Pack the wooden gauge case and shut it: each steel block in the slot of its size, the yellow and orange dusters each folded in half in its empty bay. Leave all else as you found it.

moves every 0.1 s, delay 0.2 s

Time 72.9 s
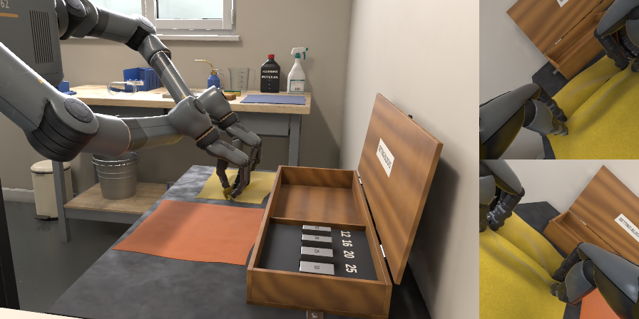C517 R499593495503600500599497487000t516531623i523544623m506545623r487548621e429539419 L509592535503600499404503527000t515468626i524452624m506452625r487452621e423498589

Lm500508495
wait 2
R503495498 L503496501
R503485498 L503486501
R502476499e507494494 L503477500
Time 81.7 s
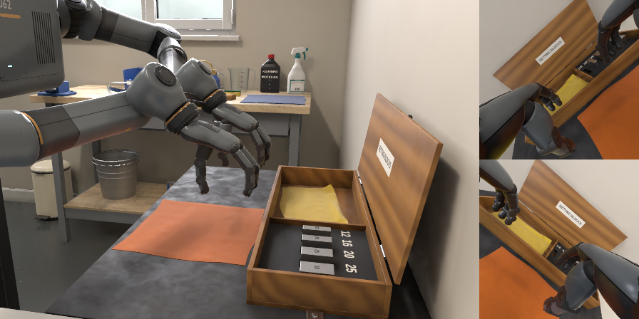C517 R492569431510600499599490487068t517505623i527589625m506590625r484590621e406532365 L502569476510599497404510527069t517496623i527411625m506410624r484411621e445505569

R477537489500501505500 L478536490502501504500e501518489
R490533495500500503500 L491532496501501503500e500513492
R497521499500500502500 L498521499e499508496
R499509500 L500509500
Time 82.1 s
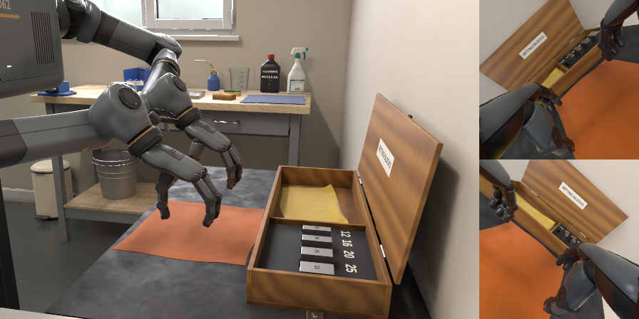C517 R477581424503600500599497485068t517505623i527589625m506590625r484590621e393532358 L487580470503600500404503528069t517496623i527411625m506410624r484411621e446513565

hold
hold
hold
hold
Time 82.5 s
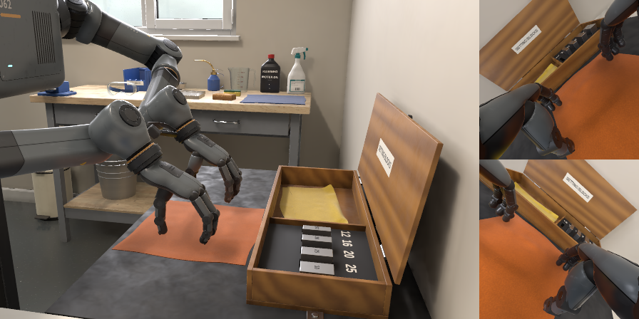C517 R476587424501600500599499485068t517505623i527589625m506590625r484590621e392533359 L487586469502600500404502528069t517496623i527411625m506410624r484411621e445515564

R500507500500501500500 L501506499
R499513499 L501512498500501500500
R499515499500501500500 L500514498
R500512499 L500512499
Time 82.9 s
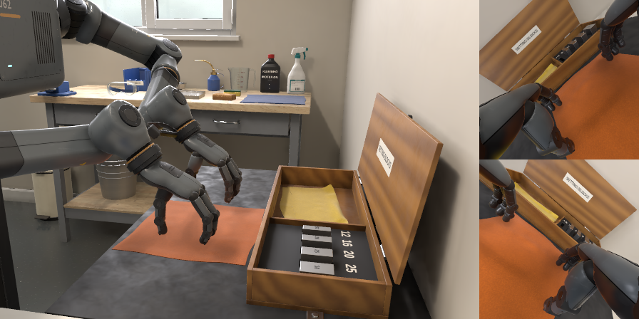C517 R476588424501600500599499485068t517505623i527589625m506590625r484590621e391534359 L487587469502600500404502528069t517496623i527411625m506410624r484411621e445515564

R500511499 L500511500
R499510500 L500509500
L500506500
R499506500
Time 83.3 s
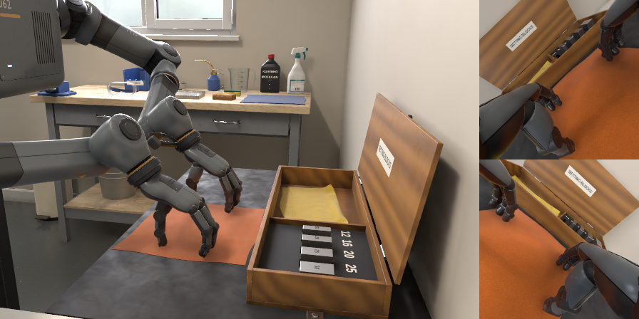C517 R476593423501600500599499484068t517505623i527589625m506590625r484590621e390535360 L487592469502600500404502529069t517496623i527411625m506410624r484411621e445518562

Rt501499501 L500504500500501501500t500500501
hold
Lm500501501
Rt501502500i500498500m500497500r500498500 Lt500497500i500504500m500503500r500503500
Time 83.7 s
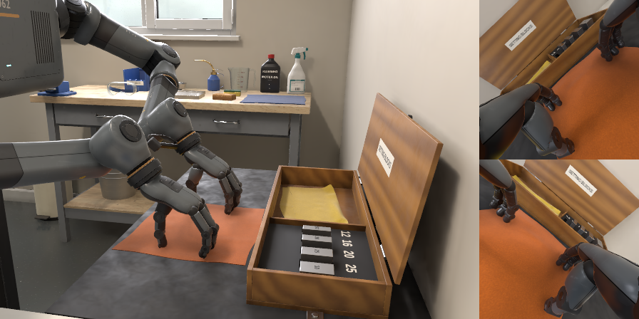C517 R476593424501600500599499484067t516505623i527589625m506589625r484590621e391536361 L487593469501600500405501530069t517496623i527411625m506411624r484411621e445519562

R500506499t501503500i500496500m500495500r500496500 L501505500t500496500i499506500m500505500r500505500
R502506499500500500500i500495500 L502506500r500505500
R503506499t501505500i500495500m500495500r500496500 L503505500i499506500m500505500r500505500
R503506499t501505500i500495500m500495500r500495500 L504505500t501499500m500505500r500505500
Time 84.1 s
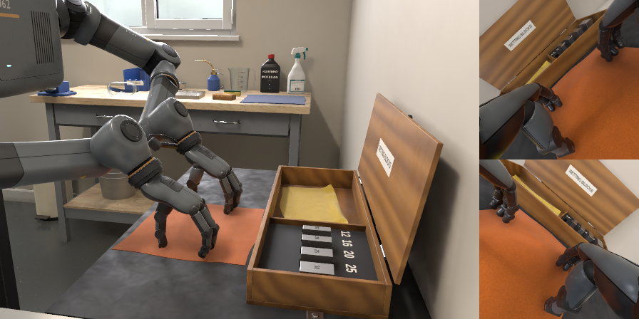C517 R476593424501600500599499484066t516505624i527586625m506588625r484587621e391536361 L487593468501600500405501530067t516497624i527414624m506412624r484414621e445519562

R504506498t501501500i500495500m500495500 L504505500i499505500r500505500
R504505498i500495500m500495500r500495500 L504505500i499505500m500505500r500505500
R504505498i500495500m500495500r500495500 L504505500i500505500m500505500r500505500
R504505498i500495500m500495500r500495500 L504505500i500505500m500505500r500505500
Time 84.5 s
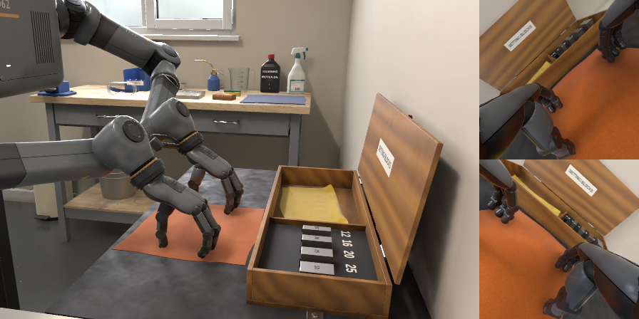C517 R477593423501600500599499484065t516501623i527581625m506584624r484582621e391536361 L488593468502600499405502530065t516499623i527418624m506416624r484420621e445519561

R504505498t501503501i500495500m500495500r500495500 L504505500i500505500m500504500r500505500
R504505498i500495500m500495500r500494500 L504505500500499500500i500505500m500504500r500505500
R504505498i500495500m500495500r501494500 L504505500m500504500r500505500
R504505498t501502500i500495500m500495500r501494499 L504505500t500497500i500504500m500504500r500505500
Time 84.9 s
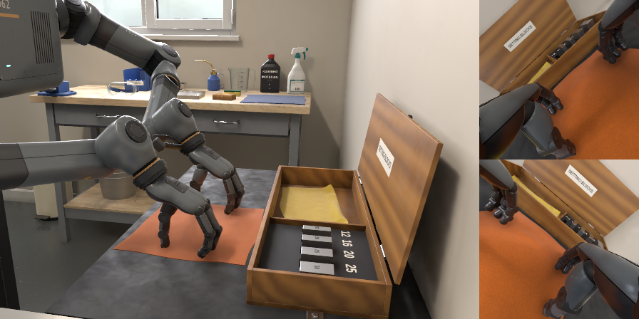C517 R479593423501600501599499484062t516499623i526576625m506579624r485576621e392536361 L490593467502600499405502530061t517500623i526423624m506422624r485426621e445519561

R504505498i500495500m500495500r501494500 L505505500501500500500i500504500m500504500r500505500
R504505498500501500500t501502500i500495500m500495500r501494500 L505505500i500504500m500504500r500505500e503498497
R504505497i500495500m500496500r500495500 L505505500i500504500m500504500r500504500
R504505497499500500500i500495500m500496500r501494500 L505505501i500504500m500504500r500505500
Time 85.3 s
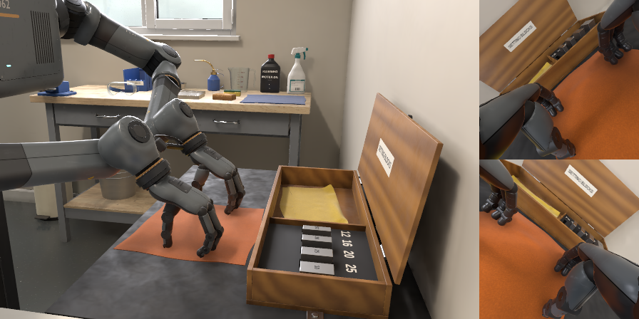C517 R480593423501600501599499484056t516499623i526571625m506573624r486568621e393536362 L491593467502600499405502530057t516500623i526427624m506426624r486432621e446519560

R504505498i500495500m500495500r501494500 L505505501m500504501r500505500
R504505497i500495500m500496500r500495500 L506505501i500503501m500504501r500505500
R504505497i499494500m500495500r501494500 L506505501i500503500m500504500r500505500
R505505497i499494500m500495500r501494500 L505505501i500503500m500505500r500505500
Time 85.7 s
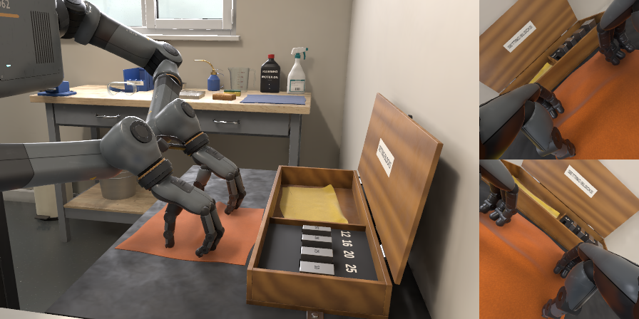C517 R481593423502600500599498484052t516498623i525566625m506568624r486561621e393536362 L492593466502600499405502530052t516500623i525432624m506431624r486438621e447518559

R505505497i499494499r501494500 L505505501i500504500m500505500r500505500
R504505497i499494499m500495500r501494500 L506504501r500505500
R504505497i499494500m500495500r501494500 L506504501m500505500r500505500
R504504497r501494499 L505504501500499499500i500503500m500504500r500505500
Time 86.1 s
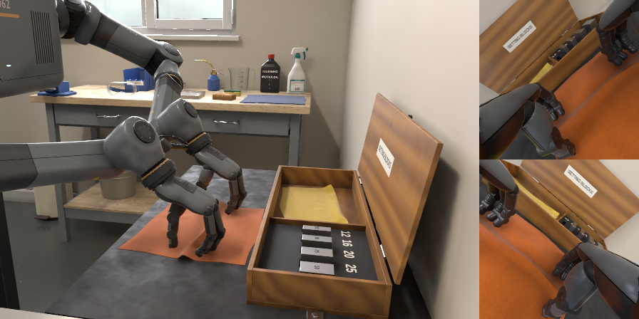C517 R483593423502600500599498484046t517498623i525560625m506562624r487554621e394536362 L493593466502600499405502530046t516499623i525437624m506437624r487444621e447518559

R504504497i500495500m500495500 L505504500i500502501m500504501r500505500
R504505497i499494500m500495500 L505504500i500502501m500504501r500505500
R504504497i499494500m500495500 L506504500i500503500m500505500
R503504497i499494499m500495500e502498499 L505504500i500504500m500505500
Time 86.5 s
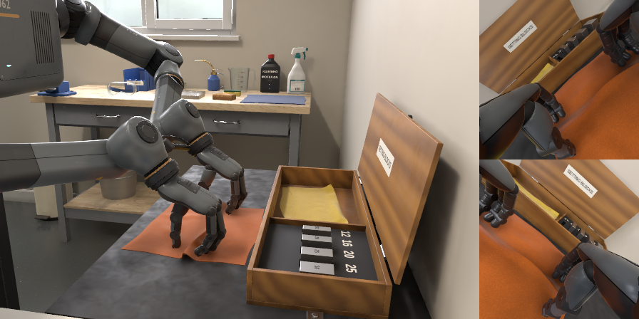C517 R484593423502600500599498484039t517499623i524554625m506557624r487548621e395536363 L495592466502600499404503530041t516500623i525442624m506442624r487450621e447518558

R504504497m500495500e502498499 L505504500m500505500
R504504497500501499500m500495500e501500499 L505504500i500503500m500505500
Rt500504500i500501500m500499500e500501500 Li500503500m500505500
Rt500515501i500495498m500499499
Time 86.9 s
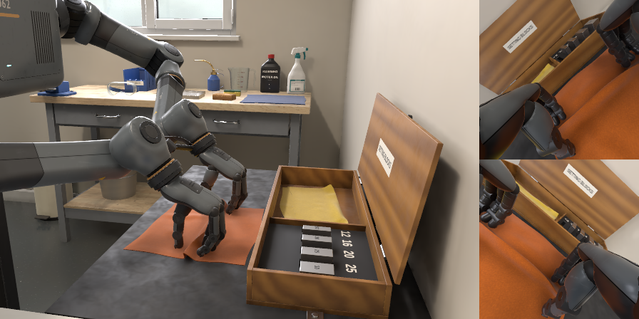C517 R485593422502600500599498484034t517499623i524548624m506551624r487547621e396536363 L496592465502600499405503530036t516500623i524447624m506449624r487453621e448518557

Rt501526500i499490496m500496497 Li500503500
Rt501534498i499488494m500494496 Li500503500
Rt502534497m500493497 L500504501500500500500i500503500
R503505497499500499500t502535493m500493498 L501505501t501491500i500501499m500502499
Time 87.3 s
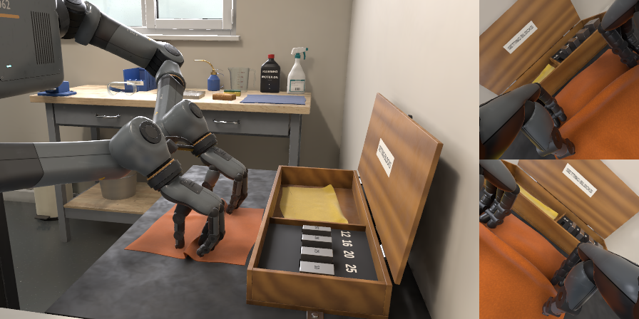C517 R485593422502600501599498484023t517503624i523540621m506547623r487547621e396536362 L497592465503600499405503530031t516498623i524449624m506452625r487453621e448518557

Rt502527493 Lt501480500i499506497m500505498
Lt502469497i499511494m500508496
Rm500499500 Lt502464495i499514494m500508496
Rt503521494 Lt503467494
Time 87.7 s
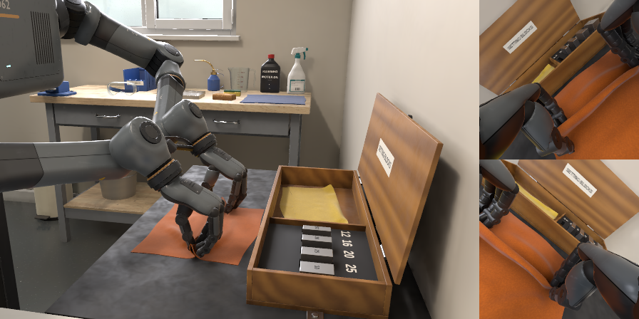C517 R485593422502600500599498484000t516524622i523537619m506540620r487547621e396536362 L496593465503600499405503530024t516494623i523454622m506455623r487453621e448518557

Lt502478495m500502499
L502504501t502478494
Lt502477494
hold
hold
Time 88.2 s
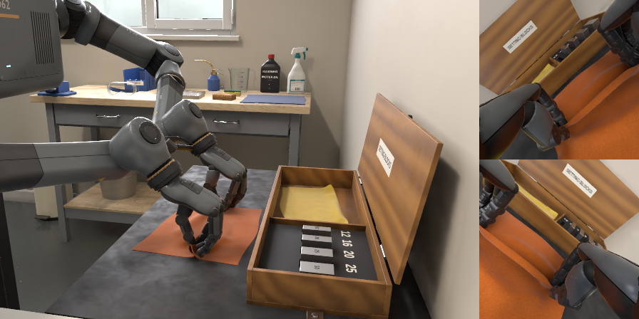C517 R485594422502600500599498484000t515525622i523538620m506541621r487547621e396536362 L496593465503600499405503530000t517476623i523461620m506459621r487453621e448518557

Lt502477493
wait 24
R502494498 L502495500
R502484498 L502485500
R502476500 L502476500e504486505
R499473501 L500472501e504484505
R499475500 L499475501e503486504
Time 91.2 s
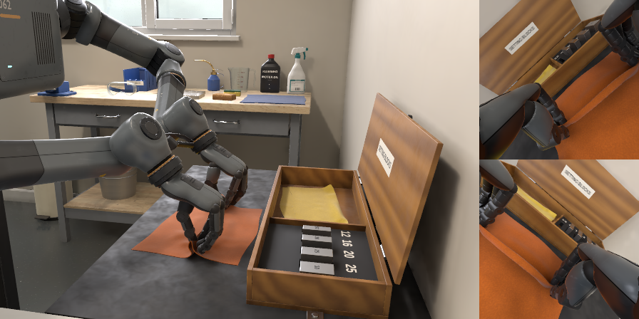C517 R486591422502600500599498484000t515526622i523539620m506541621r487547621e396535362 L497590465503600499405503530000t517475623i523460621m506459621r487453621e448517558

R500480500 L499481500
R500490500 L501490500
L501497500
hold
